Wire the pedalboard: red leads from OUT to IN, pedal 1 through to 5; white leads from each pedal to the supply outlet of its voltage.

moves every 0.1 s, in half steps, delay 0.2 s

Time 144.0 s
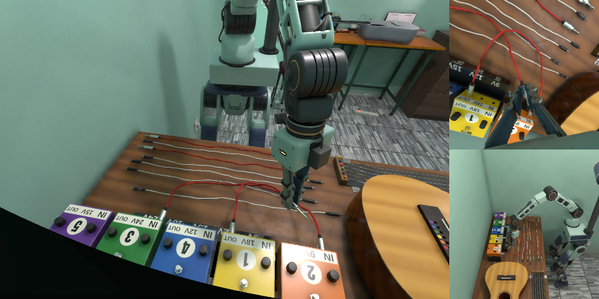C543 R540602321507599488587499549012e522485402

R497504491500556500500
R494508487500554500500
R495522482500550500500
R494534480500542500500
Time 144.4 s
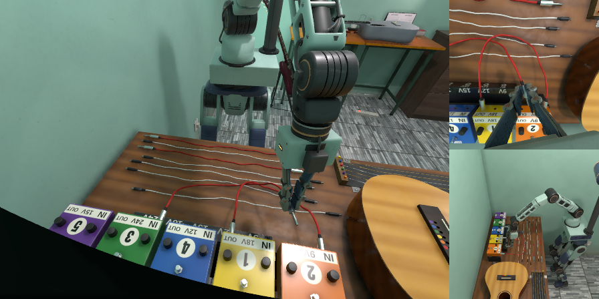C543 R539602319501599486600500508012e529486402

R494532480498524499500
R496522481498508499500
R495510485
R499504490
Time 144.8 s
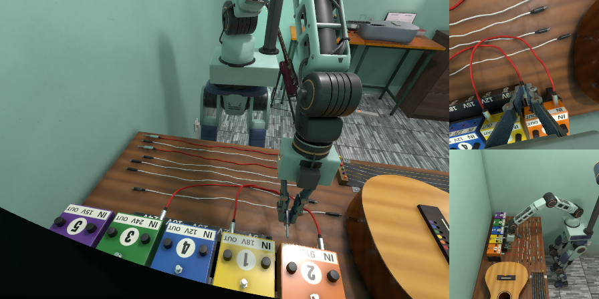C543 R538609314498599487598500483012e534492398

R501500496
hold
hold
hold
hold
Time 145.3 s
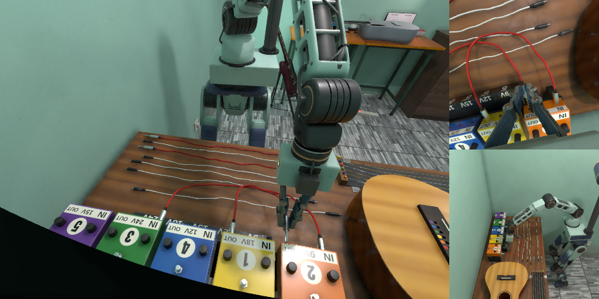C543 R538610312498599486599500483012e533495397

R498500492
R497498483
R495500482
R497500483
R497498479
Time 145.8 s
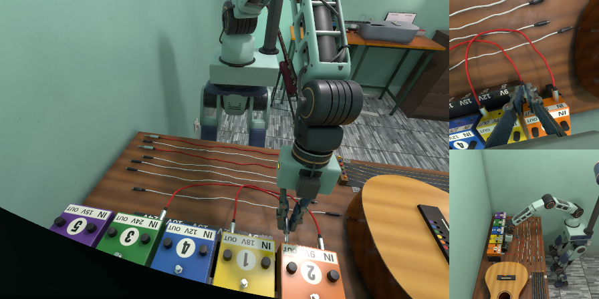C543 R537609310498599486599500483012e533496396

R496500476
R495500475
R495500475
R496500473
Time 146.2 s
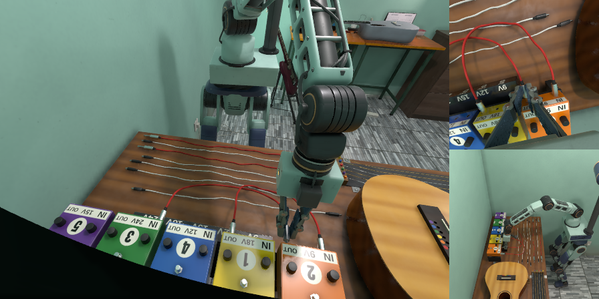C543 R537609306498599487599500483012e532500393

R495500471
R495500468
R496500473
R495500475
